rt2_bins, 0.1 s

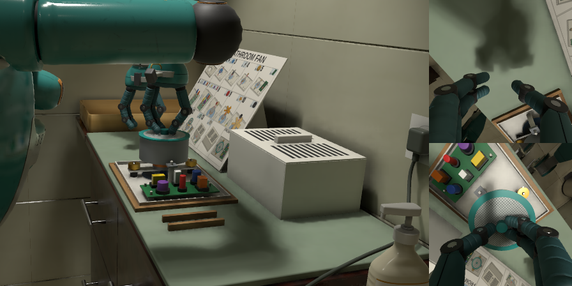R 408 31 125, 0 0 -100, -77 64 0, 12, tips 0 -16 145, 12 14 146, -12 14 146. L 405 248 85, 0 0 -100, 83 -56 0, 33, tips 0 26 146, 12 -25 147, -12 -25 147. Base. Camera 128 -963 362, 36 90 -25, 93 -35 6

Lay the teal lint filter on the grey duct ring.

0 128 128 132 128 128 128 217 128 127 128 128 128 128 128 128 128 128 128 128 128 128 128 187 128 128 128 128 128 128 128 128 128 128 128 128
